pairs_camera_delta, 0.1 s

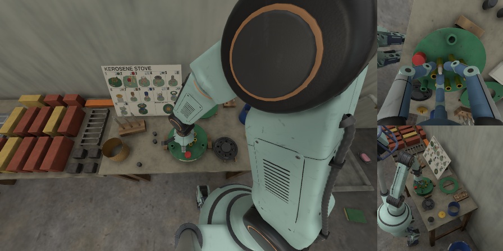R -21 87 671, -1 45 89, 2 -89 45, 19, tips 0 -18 146, 15 8 146, -15 9 146. Base. Head 0 62. Camera 747, 0 -46 -89

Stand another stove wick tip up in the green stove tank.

position x=+0 y=-3 z=-6 grip=+2 thumb thumb_x=+0 thumb_y=-1 thumb_z=+0 index index_x=+1 index_y=+0 index_z=+0 middle middle_x=-1 middle_y=+1 middle_z=+0 | base forward=+0 left=+0 turn_left=+0.0 | head pan=-0.1 tilt=-0.2
